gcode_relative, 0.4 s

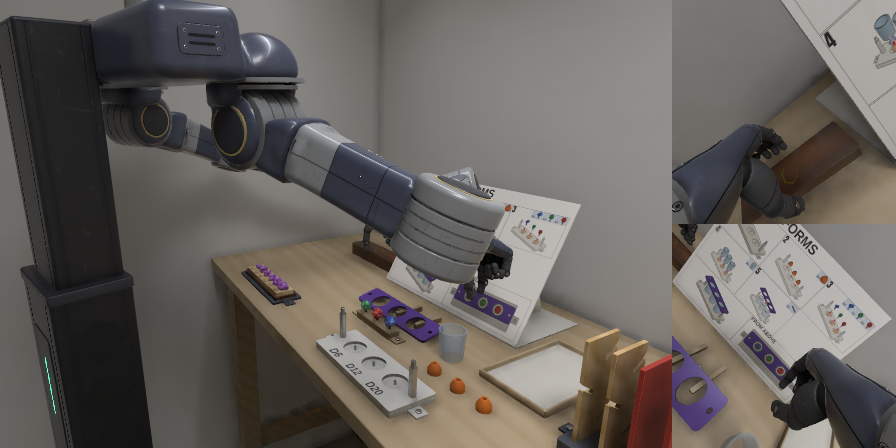R 478 -329 112, 0 0 -100, 100 0 0, 9, tips 15 30 124, 15 64 126, 6 43 74, -10 40 66, -22 39 59. L 704 114 52, -1 0 -100, -95 30 1, 70, tips 15 -4 124, 21 -89 126, 4 -89 125, -13 -90 122, -28 -91 109. Base. Camera -291 -759 469, 66 70 -26, 73 -69 -1

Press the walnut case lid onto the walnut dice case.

T1 G91 G1 X0.0 Y0.0 Z0.0 A0.0 B0.0 C0.0 S9.3
T2 G91 G1 X1.1 Y-0.1 Z-20.6 A0.0 B0.0 C0.0 S70.3
